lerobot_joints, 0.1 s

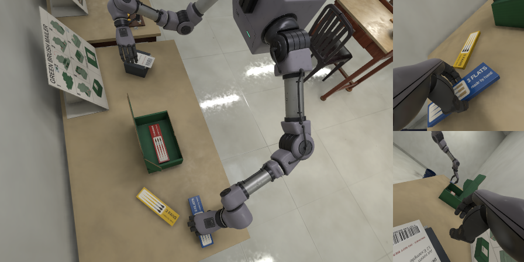R joints 32 5 88 67 -107 -65, 536 -125 931, -2 34 -94, -3 94 34, 34, tips 15 22 124, 23 71 125, 5 72 125, -13 72 121, -33 72 109. L joints -5 62 73 80 -43 -27, 420 667 816, 0 0 -100, -100 6 0, 46, tips 14 -15 124, 23 -77 126, 5 -76 126, -13 -75 122, -33 -71 110. Torso joints 454. Base. Camera 574 609 1718, -26 -33 -91, -94 30 17
{"right_j1.pos": 31.8, "right_j2.pos": 5.3, "right_j3.pos": 87.6, "right_j4.pos": 66.5, "right_j5.pos": -107.4, "right_j6.pos": -65.1, "right_grip.pos": 35, "right_thumb_x.pos": 15.0, "right_thumb_y.pos": 22.5, "right_thumb_z.pos": 124.2, "right_index_x.pos": 22.7, "right_index_y.pos": 71.3, "right_index_z.pos": 125.0, "right_middle_x.pos": 5.0, "right_middle_y.pos": 71.6, "right_middle_z.pos": 125.0, "right_ring_x.pos": -13.0, "right_ring_y.pos": 71.7, "right_ring_z.pos": 121.3, "right_little_x.pos": -33.3, "right_little_y.pos": 71.8, "right_little_z.pos": 108.9, "left_j1.pos": -4.9, "left_j2.pos": 61.6, "left_j3.pos": 72.9, "left_j4.pos": 80.3, "left_j5.pos": -42.9, "left_j6.pos": -27.3, "left_grip.pos": 48, "left_thumb_x.pos": 14.2, "left_thumb_y.pos": -15.2, "left_thumb_z.pos": 124.4, "left_index_x.pos": 23.2, "left_index_y.pos": -76.8, "left_index_z.pos": 125.6, "left_middle_x.pos": 5.0, "left_middle_y.pos": -76.1, "left_middle_z.pos": 125.7, "left_ring_x.pos": -13.3, "left_ring_y.pos": -75.3, "left_ring_z.pos": 122.0, "left_little_x.pos": -33.1, "left_little_y.pos": -70.9, "left_little_z.pos": 109.6, "t1.pos": 453.9, "forward.pos": 0.0, "left.pos": 0.0, "turn_left.pos": 0.0}

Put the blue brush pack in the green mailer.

{"right_j1.pos": 32.0, "right_j2.pos": 5.3, "right_j3.pos": 87.5, "right_j4.pos": 66.5, "right_j5.pos": -107.4, "right_j6.pos": -65.1, "right_grip.pos": 35, "right_thumb_x.pos": 15.2, "right_thumb_y.pos": 22.4, "right_thumb_z.pos": 124.2, "right_index_x.pos": 22.8, "right_index_y.pos": 71.8, "right_index_z.pos": 125.0, "right_middle_x.pos": 5.0, "right_middle_y.pos": 70.8, "right_middle_z.pos": 124.9, "right_ring_x.pos": -12.8, "right_ring_y.pos": 71.4, "right_ring_z.pos": 121.2, "right_little_x.pos": -32.7, "right_little_y.pos": 71.3, "right_little_z.pos": 108.9, "left_j1.pos": -6.1, "left_j2.pos": 64.2, "left_j3.pos": 76.8, "left_j4.pos": 79.6, "left_j5.pos": -43.2, "left_j6.pos": -22.4, "left_grip.pos": 33, "left_thumb_x.pos": 15.9, "left_thumb_y.pos": -37.9, "left_thumb_z.pos": 120.4, "left_index_x.pos": 22.2, "left_index_y.pos": -64.2, "left_index_z.pos": 123.5, "left_middle_x.pos": 5.0, "left_middle_y.pos": -68.6, "left_middle_z.pos": 124.3, "left_ring_x.pos": -13.2, "left_ring_y.pos": -71.8, "left_ring_z.pos": 121.0, "left_little_x.pos": -33.4, "left_little_y.pos": -70.6, "left_little_z.pos": 109.6, "t1.pos": 453.8, "forward.pos": -0.1, "left.pos": 0.1, "turn_left.pos": 0.0}
